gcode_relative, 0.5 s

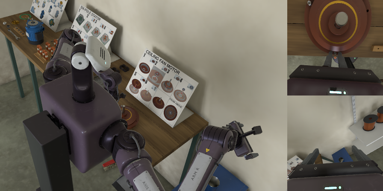R 464 -461 426, 81 -9 -57, -34 -88 -33, 110. L 337 200 53, 1 0 -100, -6 -100 0, 18. Base. Camera -364 -667 1266, 55 50 -67, 73 -68 9

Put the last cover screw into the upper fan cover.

T1 G91 G1 X-0.4 Y0.5 Z0.3
T2 G91 G1 X0.9 Y-23.4 Z25.5 A0.0 B0.1 C-2.9 S23.9
